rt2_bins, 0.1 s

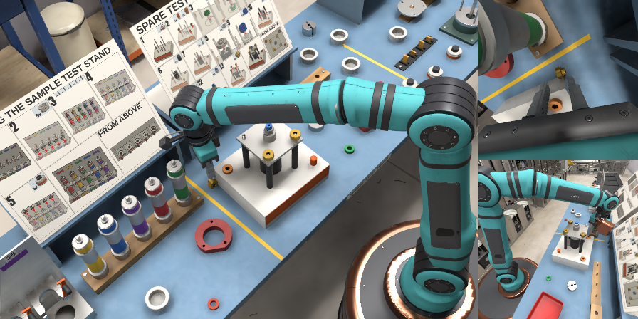R 690 159 83, -9 3 -100, 83 -55 -9, 32. Camera 134 782 1216, 35 -49 -80, -86 -50 -7

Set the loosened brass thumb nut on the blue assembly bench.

0 128 128 127 128 128 128 181
